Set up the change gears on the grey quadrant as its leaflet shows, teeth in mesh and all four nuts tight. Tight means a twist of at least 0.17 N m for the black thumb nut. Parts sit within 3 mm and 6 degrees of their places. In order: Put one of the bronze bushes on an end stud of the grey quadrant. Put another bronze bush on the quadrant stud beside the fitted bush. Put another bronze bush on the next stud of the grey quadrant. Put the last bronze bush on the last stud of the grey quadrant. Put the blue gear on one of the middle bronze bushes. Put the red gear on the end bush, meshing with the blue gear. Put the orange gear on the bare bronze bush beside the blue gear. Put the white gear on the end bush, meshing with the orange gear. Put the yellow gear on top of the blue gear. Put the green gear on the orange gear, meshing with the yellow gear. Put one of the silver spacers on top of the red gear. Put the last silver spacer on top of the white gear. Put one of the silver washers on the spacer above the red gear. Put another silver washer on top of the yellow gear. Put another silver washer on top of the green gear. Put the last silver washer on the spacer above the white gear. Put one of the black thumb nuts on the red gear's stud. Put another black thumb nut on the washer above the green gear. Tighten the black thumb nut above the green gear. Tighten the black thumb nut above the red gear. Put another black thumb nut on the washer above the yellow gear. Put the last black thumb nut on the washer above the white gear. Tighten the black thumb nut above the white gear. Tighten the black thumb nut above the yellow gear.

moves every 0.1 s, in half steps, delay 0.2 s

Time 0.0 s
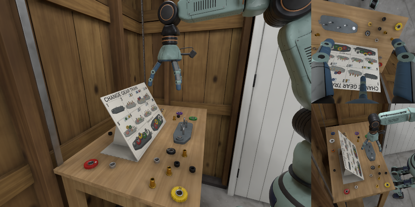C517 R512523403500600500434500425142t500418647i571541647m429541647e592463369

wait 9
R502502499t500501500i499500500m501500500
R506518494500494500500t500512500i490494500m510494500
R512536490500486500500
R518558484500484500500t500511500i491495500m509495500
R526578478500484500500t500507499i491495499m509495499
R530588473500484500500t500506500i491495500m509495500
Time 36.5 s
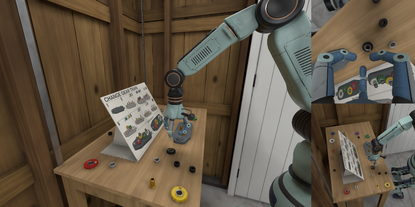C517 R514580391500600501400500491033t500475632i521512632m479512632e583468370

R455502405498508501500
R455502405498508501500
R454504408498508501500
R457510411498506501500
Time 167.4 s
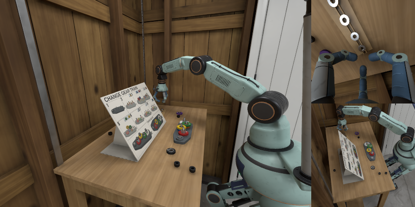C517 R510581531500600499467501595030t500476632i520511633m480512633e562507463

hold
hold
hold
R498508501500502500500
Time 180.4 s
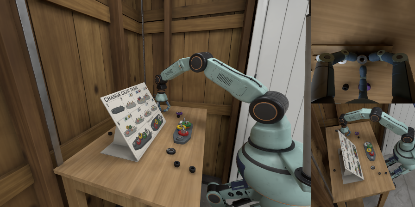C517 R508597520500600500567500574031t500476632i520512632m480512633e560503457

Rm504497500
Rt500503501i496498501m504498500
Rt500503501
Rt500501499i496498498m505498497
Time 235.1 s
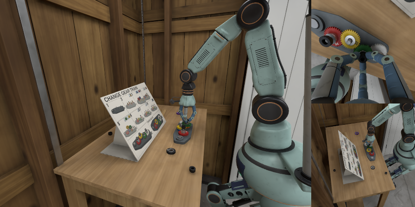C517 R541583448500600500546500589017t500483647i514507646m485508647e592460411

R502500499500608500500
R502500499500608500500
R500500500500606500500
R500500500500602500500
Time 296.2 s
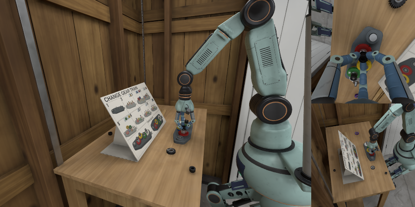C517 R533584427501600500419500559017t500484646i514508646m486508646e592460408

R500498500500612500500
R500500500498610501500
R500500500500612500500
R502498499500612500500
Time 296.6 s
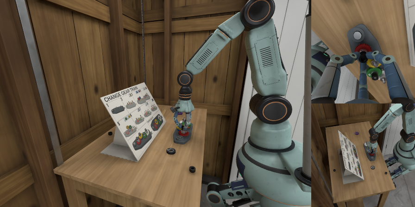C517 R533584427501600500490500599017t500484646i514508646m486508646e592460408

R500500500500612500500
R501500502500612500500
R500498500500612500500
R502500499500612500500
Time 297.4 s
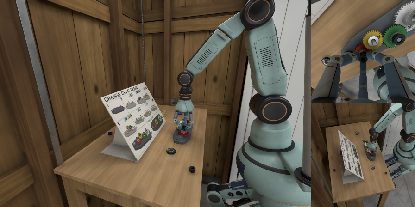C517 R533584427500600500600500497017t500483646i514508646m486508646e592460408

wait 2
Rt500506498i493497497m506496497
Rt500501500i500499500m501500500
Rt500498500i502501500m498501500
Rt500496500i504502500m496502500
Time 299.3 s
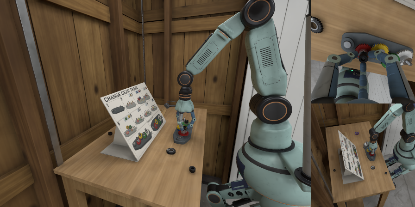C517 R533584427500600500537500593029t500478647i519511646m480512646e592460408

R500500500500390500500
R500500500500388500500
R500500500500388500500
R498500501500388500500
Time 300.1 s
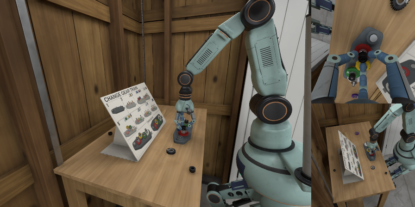C517 R533584427500600500407500537029t500478647i519511646m480512646e592460408

R500500500502388499500
R500500500502388499500
R500500500500388500500
R500500500500390500500
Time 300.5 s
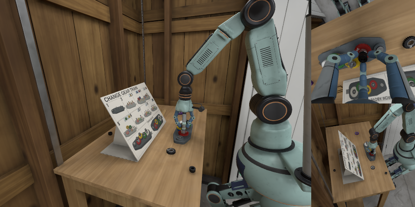C517 R533584427500600500415500447029t500478647i519511646m480512646e592460408

R500500500500388500500
R500500500500388500500
R500500500500388500500
R500500500502388499500
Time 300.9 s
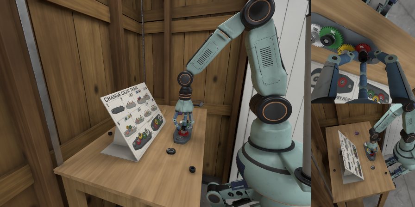C517 R533584427500600500482500402029t500478647i519511646m480512646e592460408

R500500500502390499500
R500500500500388500500
R500500500500390500500
R502500499500414500500
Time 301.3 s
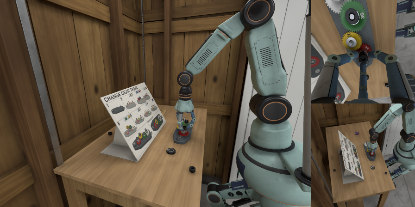C517 R533584427500600500561500421029t500478647i519511646m480512646e592460408

R502500499500458500500
hold
hold
Rt500506499i496498500m504498500
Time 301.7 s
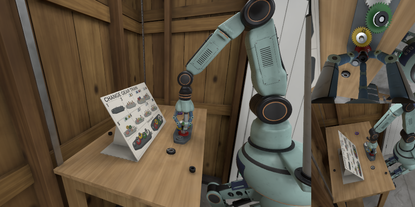C517 R533584427500600500587500450029t500478647i519511646m480512646e592460408

hold
Rt500505500m504498500
Rt500499500i496498500m504497500
R500500500500508500500i500499500m504497500
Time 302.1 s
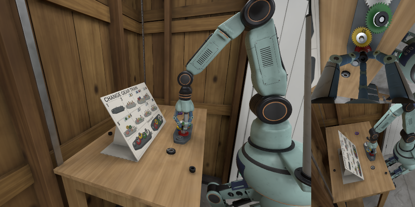C517 R533584427500600500587500450022t500482646i516510646m483510646e592460408

R500500500500546500500m504497500
R500500500500588500500t500504499i496498498m503498498
R498500501500606500500t500509497i490495495m508495495
R498500501500612500500t500513495i485493493m512491492
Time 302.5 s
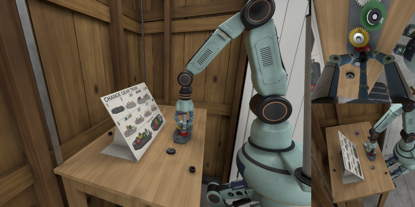C517 R533584426500600500566500425021t500481646i516509647m486509647e592460408

R500500500500610500500i486492493m512491492
R500500500500612500500
R500500500500612500500
R500500500500610500500i487493493
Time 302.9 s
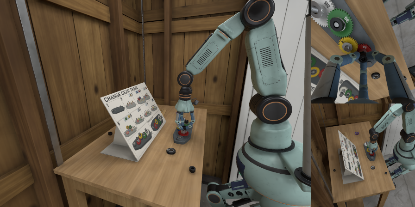C517 R533584427500600500488500401017t500483646i515508646m487509646e592460408

R500500500500612500500
R500500500500612500500
R500500500500612500500
R500500500500612500500
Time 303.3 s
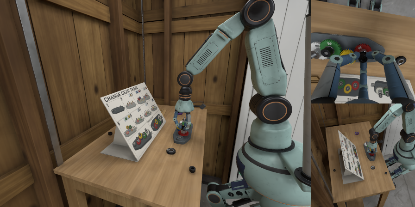C517 R533584427500600500419501442017t500483646i515508646m487509646e592460408

R500498500500612500500
R500498500500612500500
R500500500500610500500
R500500500501610502500
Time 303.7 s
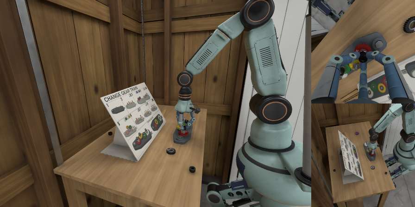C517 R533584427501600500402501521017t500483646i514508646m486509646e592460408

R500500500501612502500
R500500500498612501500
R500500500498612501500
R499498498500612500500
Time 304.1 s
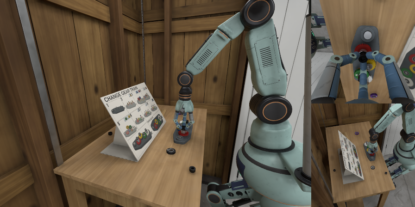C517 R533584427500600500441500580017t500483646i514508646m486509646e592460408

R499498498500612500500m512493494
R500500500500610500500
R500500500500610500500
R500500500500612500500
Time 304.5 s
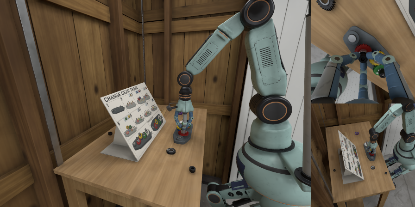C517 R533584427500600500530500595017t500483646i514509646m486510646e592460408

R500500500500612500500
R500500500500610500500
R500500500502612499500
R500500500502604499500
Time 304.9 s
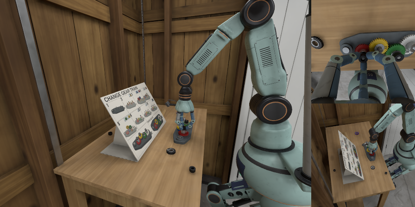C517 R533584427500600500591500542017t500483646i514508646m486510646e592460408

R500500500500566500500
hold
R500498500500504500500
hold
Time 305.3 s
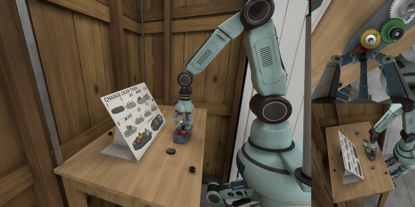C517 R533584427500600500600500494017t500483646i514508646m486510646e592460408

hold
Rt500508496i490495495m509494495
R499500498t500503499i497498499m503498499
Rt500499500i501500500m499501500
Rt500497500i502501500m497502500
Rt500496500i503502500m496502500
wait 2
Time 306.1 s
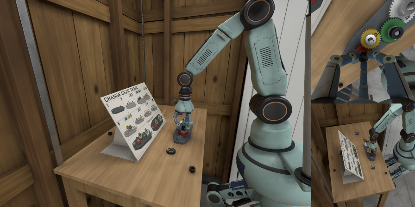C517 R533584427500600500600500493022t500481646i517510647m485511646e592460408

Rt500499500
R500500500500492500500t500499500i501500500m499499500
R500500500500454500500m499499500
R500500500500412500500t500499500m499499500
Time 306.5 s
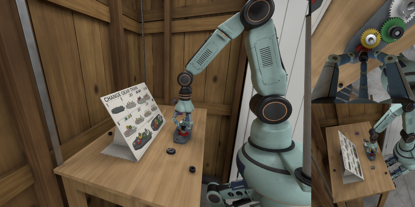C517 R533584427500600500600500495027t500479646i519511647m482512647e592460408

R500500500500392500500m499500500
R500500500500388500500
R500500500500388500500
R500500500500390500500
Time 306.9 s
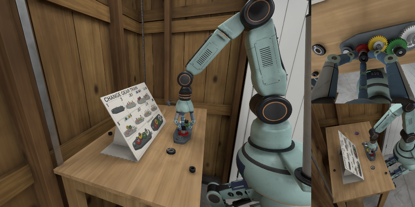C517 R533584426500600500577500564028t500478646i519511647m481511647e592460408

R500500500500388500500
R500500500500390500500
R500500500500388500500
R500500500500388500500
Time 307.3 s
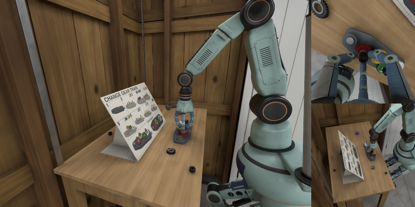C517 R533584426500600500506500600029t500478646i519511647m481512647e592460408

R500500500500390500500
R500500500500390500500
R501500502500390500500
R501500502500388500500
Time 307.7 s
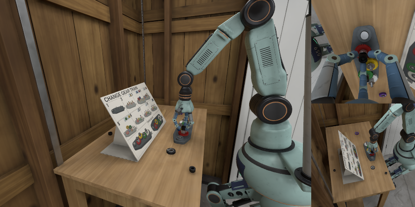C517 R533584426500600500430500571029t500478646i519511647m481512647e592460408

R500500500500390500500
R499500498500390500500
R500500500502388499500
R500500500502388499500
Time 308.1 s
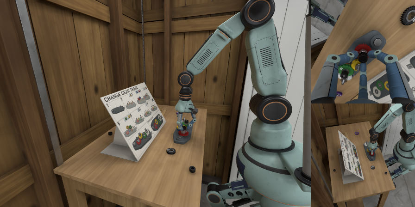C517 R533584426500600500400500496029t500478646i519511647m481512647e592460408

R500500500500388500500
R500500500500390500500
R500500500500390500500
R500500500500388500500
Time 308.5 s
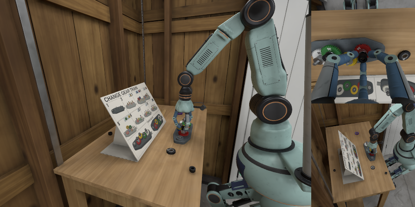C517 R533584427500600500435500424029t500478646i519511647m481512647e592460408

R500500500502388499500
R500500500502388499500
R500500500500390500500
R500500500500390500500
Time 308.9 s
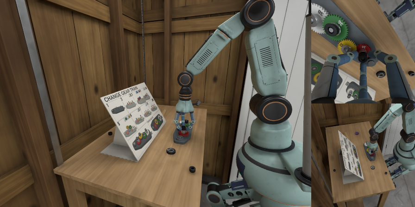C517 R533584427500600500503500400029t500478646i519511647m481512647e592460408

R500500500500390500500
R500500500500396500500
R500500500500436500500
R500500500500476500500
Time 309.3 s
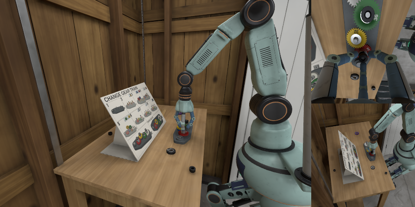C517 R533584427500600500581500441029t500478646i519511647m481512647e592460408

hold
hold
Rt500505500i495498500m504497500
hold
Ri495498500m504497500
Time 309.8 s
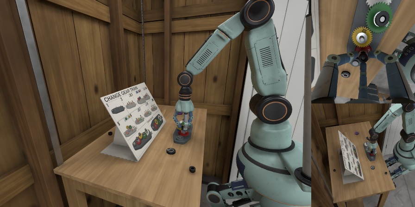C517 R533584427500600500587500450029t500478646i519511647m481512647e592460408

Rt500505500i499499500m505497500
R500500500500508500500t500499500m505497500
R500500500500546500500t500501499i497498498m502499499
R500500500500588500500t500505497i491495496m506496496
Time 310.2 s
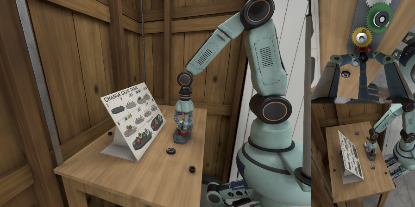C517 R533584427500600500586500450020t500482647i516510647m485509647e592460408

R500500500500608500500t500510496i487493494m510494494
R500500500500610500500t500512495i484492492m513491492
R500500500500612500500
R500500500500612500500
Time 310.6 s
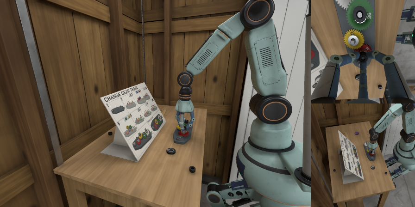C517 R533584427500600500548500412018t500482646i515508647m486508647e592460408

R500500500500612500500i486493493
R500500500500610500500
R500500500500610500500
R500500500500612500500
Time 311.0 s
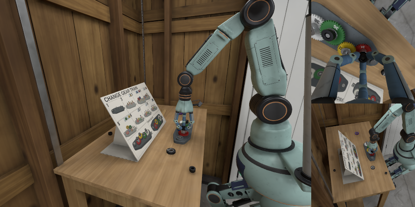C517 R533584427500600500458500409017t500483646i514508646m486508646e592460408

R500500500500610500500
R500498500500612500500
R502498499500612500500
R502500499498610501500
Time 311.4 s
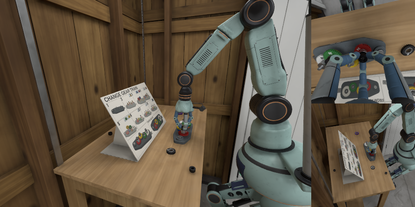C517 R533585427500600501405500470017t500483646i514509646m486508646e592460408

R499500498498612501500
R499500498500612500500
R499500498500612500500
R500500500500612500500i488491493
